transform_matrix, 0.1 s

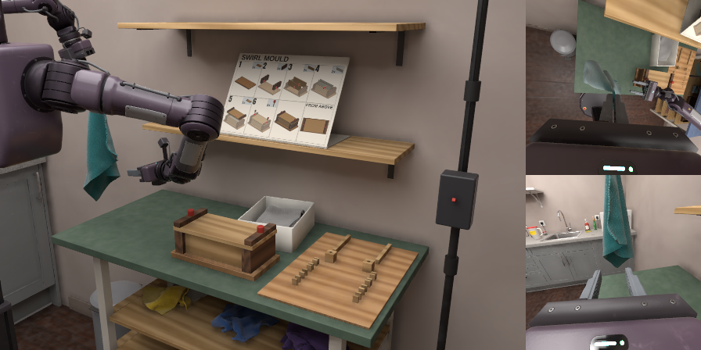R 457 -44 1115, 14 97 -18, 99 -14 0, 43. L 486 165 1390, 15 -29 -94, 2 -95 30, 3. Base. Camera -702 -1145 1588, 84 46 -30, 48 -88 0
right matrix: 0.024 0.990 0.142 0.457 0.183 -0.144 0.973 -0.044 0.983 0.002 -0.185 1.115; gripper: 0.043
left matrix: 0.988 0.017 0.152 0.486 0.061 -0.955 -0.291 0.165 0.141 0.297 -0.945 1.390; gripper: 0.003
base: 0.000 0.000 0.000

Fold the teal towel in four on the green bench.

right matrix: 0.023 0.988 0.155 0.453 0.174 -0.157 0.972 -0.044 0.984 0.004 -0.175 1.118
left matrix: 0.986 -0.104 0.133 0.486 -0.071 -0.969 -0.235 0.163 0.154 0.222 -0.963 1.387; gripper: 0.000
